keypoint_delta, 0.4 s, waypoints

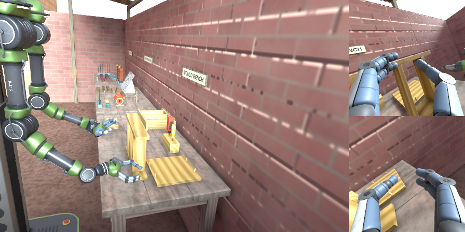R -130 622 949, 99 16 0, -6 38 -92, 37, tips 0 -28 146, 12 27 147, -12 27 147. L -326 496 1230, 82 -46 -35, -16 40 -90, 37, tips 0 28 145, 12 -26 147, -12 -27 147. Base. Camera 745, 3 31 95, 100 -8 0

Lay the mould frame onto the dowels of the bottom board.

R429507578486489543512459546t500500500i500500500m500500500 L490536506552539602523572603t500500501i500500500m500500500 B500500500
